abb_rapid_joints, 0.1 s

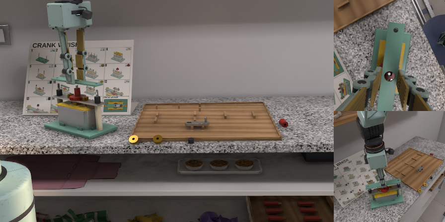R joints 57 12 126 0 42 108, 313 -441 187, -1 0 -100, -27 96 0, 33. Torso joints 49. Base. Camera -1131 209 492, 79 -55 -27, -58 -81 -3
MoveAbsJ [57.2,11.7,126.1,-0.4,42.2,107.7], vmax, fine, tool0;
g_MoveTo 33.4;
Set_torso [48.8];
Set_base [0.0,0.0,0.0];

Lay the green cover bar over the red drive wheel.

MoveAbsJ [57.1,12.1,126.4,-0.5,41.6,107.9], vmax, fine, tool0;
g_MoveTo 0.0;
Set_base [0.1,0.0,0.0];
